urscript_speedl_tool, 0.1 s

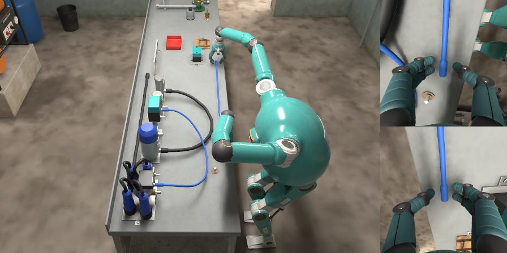R 182 1429 2085, -5 100 1, -100 -5 2, 34, tips 0 -26 146, 12 25 147, -12 25 147. L 169 1432 1267, -4 100 -3, 100 4 -2, 35, tips 0 26 146, 12 -25 147, -12 -25 146. Base. Camera 2357, 0 70 71, 100 0 0

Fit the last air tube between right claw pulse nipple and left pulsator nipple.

speedl(in_tool([-0.001, -0.001, 0.023, 0.00, 0.00, 0.00]), a=5) # right
rq_move(186) # right
set_thumb([0.000, 0.000, 0.000]) # right
set_index([0.000, 0.000, 0.000]) # right
set_middle([0.000, 0.000, 0.000]) # right
speedl(in_tool([0.002, 0.000, 0.017, 0.00, 0.00, 0.00]), a=5) # left
rq_move(185) # left
set_thumb([0.000, 0.000, 0.000]) # left
set_index([0.000, 0.000, 0.000]) # left
set_middle([0.000, 0.000, 0.000]) # left
set_base([0.000, 0.000, 0.00])
